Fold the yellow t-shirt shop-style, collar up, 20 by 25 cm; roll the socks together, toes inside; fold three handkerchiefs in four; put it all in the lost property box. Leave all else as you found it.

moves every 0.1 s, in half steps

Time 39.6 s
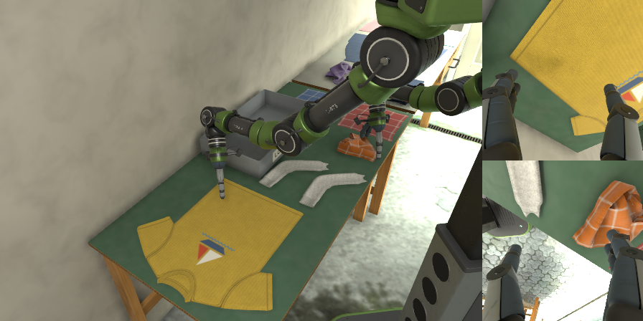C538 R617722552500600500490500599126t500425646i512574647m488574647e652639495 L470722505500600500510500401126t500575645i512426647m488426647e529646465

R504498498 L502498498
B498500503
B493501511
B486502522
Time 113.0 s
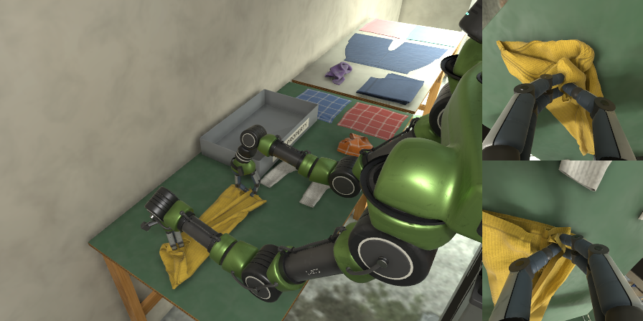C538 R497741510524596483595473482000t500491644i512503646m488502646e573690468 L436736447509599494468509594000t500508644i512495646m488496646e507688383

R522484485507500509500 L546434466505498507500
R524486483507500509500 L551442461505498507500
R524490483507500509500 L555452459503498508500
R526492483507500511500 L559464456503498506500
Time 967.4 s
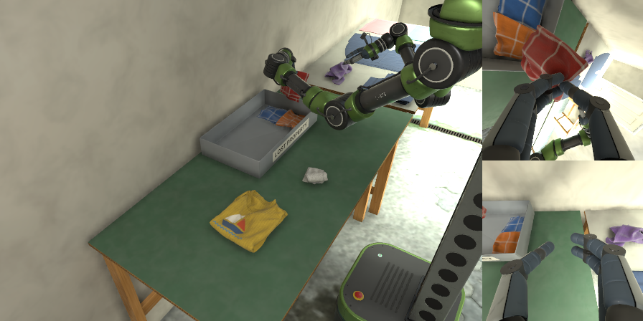C538 R616685669434557549555492583025t500479646i512521646m488521647e676682577 L546677628537570561513431571000t500504645i512494647m488494647e575659512

L505524493492480483500
L505522493494480483500
L503516494
L501508496497492494500
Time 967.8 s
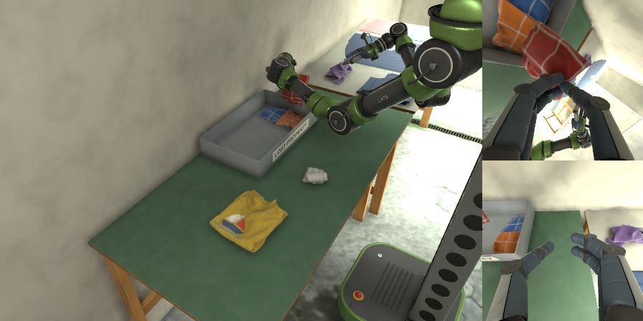C538 R616685669434557549555492583025t500479646i512521646m488521647e676682577 L547681627537569562499433574000t500504645i512494647m488494647e577662510

hold
L502500498
hold
hold
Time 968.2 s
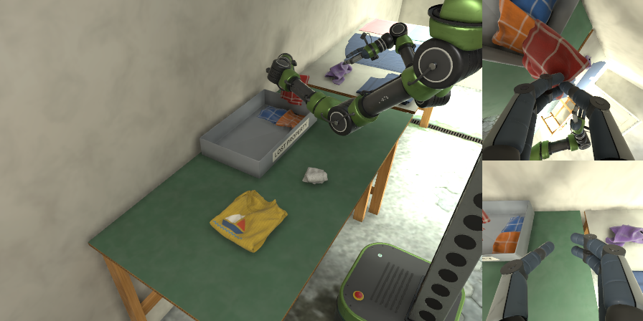C538 R616685670434557549555492583025t500479646i512521646m488521647e676682577 L547681628536569562498434575000t500504645i512494647m488494647e578663510

L501498496
hold
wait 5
L539498493
L579500488500502500500
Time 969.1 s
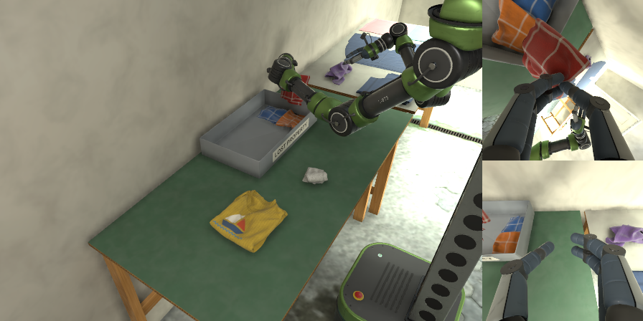C538 R616685670434557549555492583025t500479646i512521646m488521647e676682577 L549681627537569562498434575000t500504645i512494647m488494647e578663509

L611502486500504500500
L617500485
L615502487502504500500
L611506488502504500500
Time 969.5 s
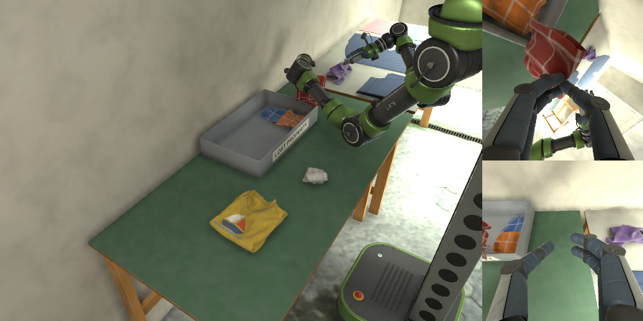C538 R616685669434557549556492583025t500479646i512521646m488521647e676682577 L568682625537569562500434575000t500504645i512494647m488494647e588671504

L605510488
L601510489500504500500
L597512489500504502500
L595514490
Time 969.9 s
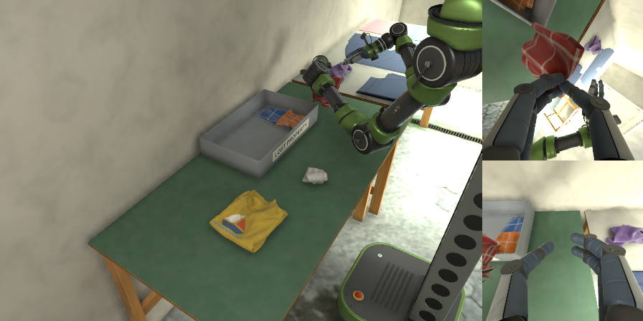C538 R616685669434557549555492583025t500479646i512521646m488521647e676682577 L584684624538569561502433575000t500504645i512494647m488494647e596675500

L595526490
L594540492
L592562492
L588580493
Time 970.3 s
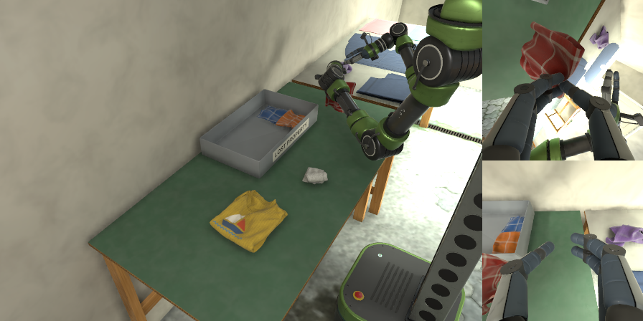C538 R616685669434557549555492583025t500479646i512521646m488521647e676682577 L598690623538569561502433575000t500504645i512494647m488494647e603679495

L574590494
L556590495
L532586496
L513580494
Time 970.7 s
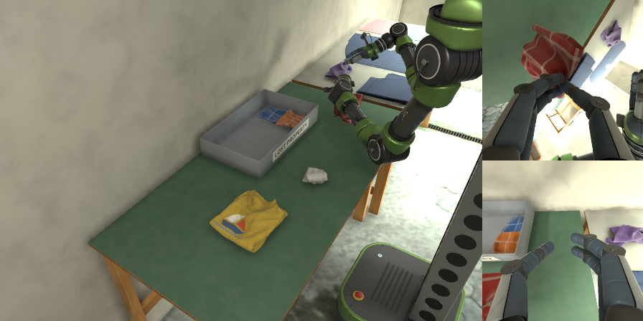C538 R616685669434557549556492583025t500479646i512521646m488521647e676682577 L608706623538569561502433575000t500504645i512494647m488494647e607681491

L501574494
L497568490502502500500
L492562487502506504500
L489558481503512508500
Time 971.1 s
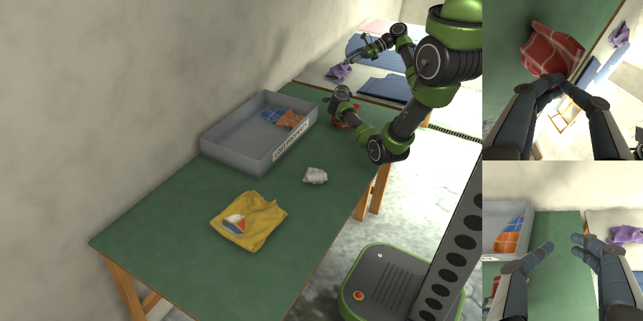C538 R616685669434557549555492583025t500479646i512521646m488521647e676682577 L607717621539569561504433574000t500504645i512494647m488494647e607681491

L485554476504514512500
L480550470504516514500
L475548465504516514500
L475546463504516514500
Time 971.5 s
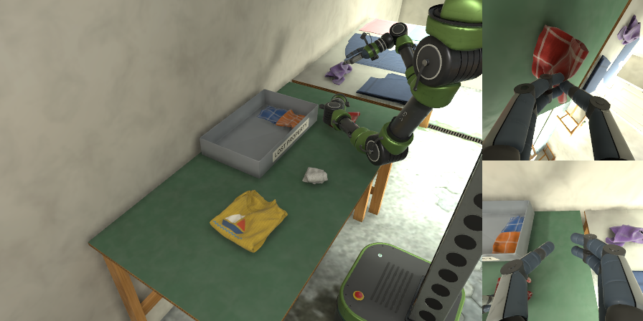C538 R616685669434557549555492583025t500479646i512521646m488521647e676682577 L604726617539571559515432572000t500504645i512494647m488494647e605681491

L475546461503512510500
L475544461
L473544459
L473542459
